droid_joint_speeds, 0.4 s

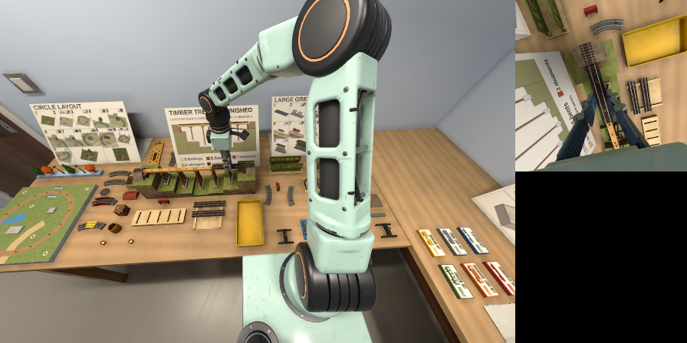R joints 3 34 40 104 -27 52 -40, 458 225 160, 0 0 -100, -100 1 0, 25. Torso joints 431. Base. Camera -5 130 700, 61 -4 -79, -6 -100 0

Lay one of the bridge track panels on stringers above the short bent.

[0.01, 0.00, 0.00, 0.01, 0.00, -0.01, 0.00, 0.71, 0.000, 0.000, 0.000, 0.000]
